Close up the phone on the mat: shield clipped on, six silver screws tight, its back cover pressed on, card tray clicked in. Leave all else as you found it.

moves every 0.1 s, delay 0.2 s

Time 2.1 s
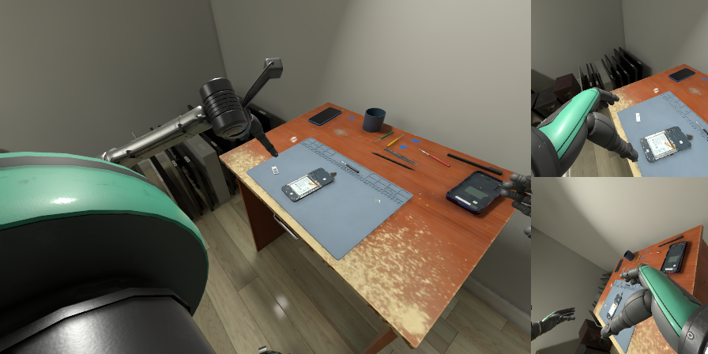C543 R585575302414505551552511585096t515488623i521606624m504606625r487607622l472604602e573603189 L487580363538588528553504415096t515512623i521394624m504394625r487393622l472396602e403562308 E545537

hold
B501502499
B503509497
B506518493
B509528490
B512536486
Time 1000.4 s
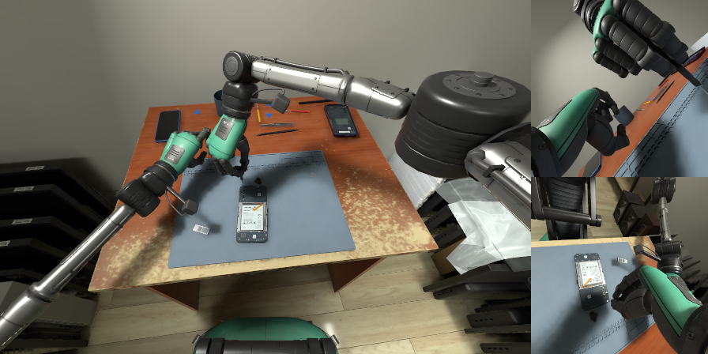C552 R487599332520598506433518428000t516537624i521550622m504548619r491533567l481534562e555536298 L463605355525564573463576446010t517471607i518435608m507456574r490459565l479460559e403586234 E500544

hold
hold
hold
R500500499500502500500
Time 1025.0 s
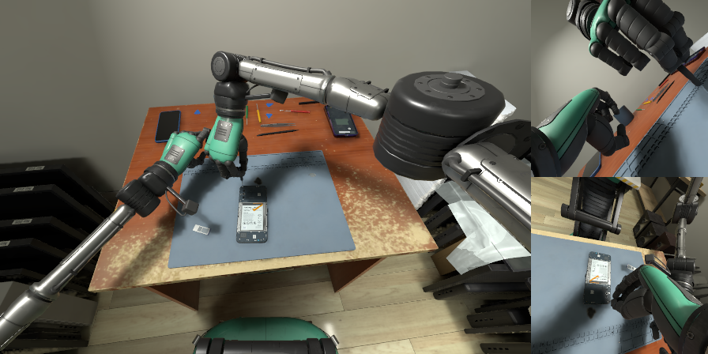C552 R487599332518598510458517411000t517537624i521550622m504548619r491533567l481534562e547536297 L463605355525564573463576446010t517471607i518435608m507456574r490459565l479460559e403586234 E500544

R500499500500503500500
hold
hold
hold
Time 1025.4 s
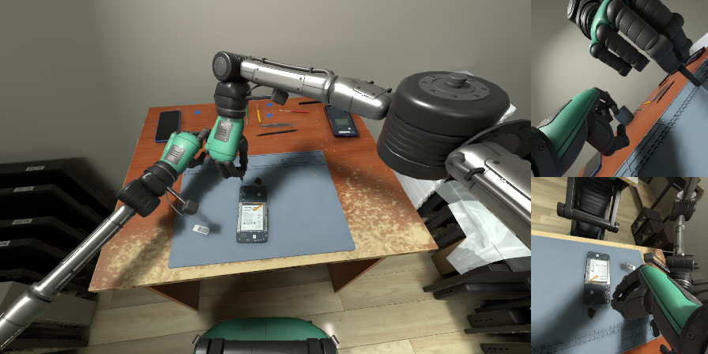C552 R487599332518598510455517413000t517537624i521550622m504548619r491533567l481534562e548536297 L463605355525564573463576446010t517471607i518435608m507456574r490459565l479460559e403586234 E500544

R500500500500502500500
R500500500500504500500
hold
hold
hold
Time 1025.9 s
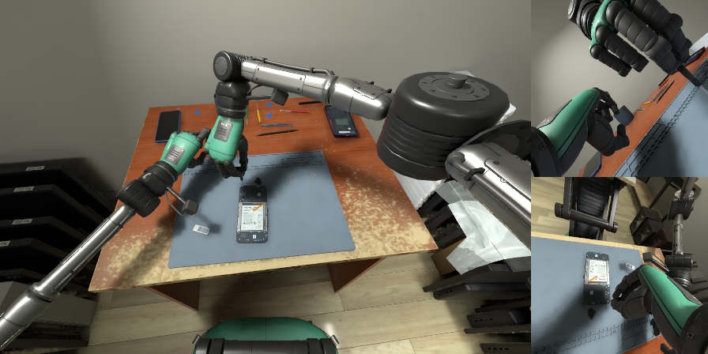C552 R487599332518598509452517414000t517537624i521550622m504548619r491533567l481534562e548537297 L463605355525564573463576446010t517471607i518435608m507456574r490459565l479460559e403586234 E500544

hold
R500500500500502500500
R500500500500504500500e504496500
hold
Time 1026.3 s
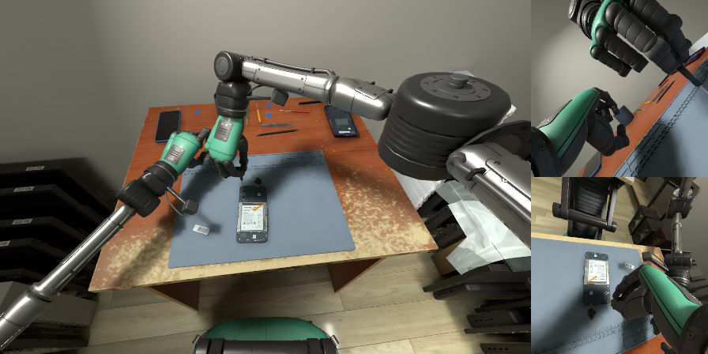C552 R487599332518598509451517415000t517537624i521550622m504548619r491533567l481534562e549537297 L463605355525564573463576446010t517471607i518435608m507456574r490459565l479460559e403586234 E500544

hold
hold
R500499499500502500500
R500499499500503500500
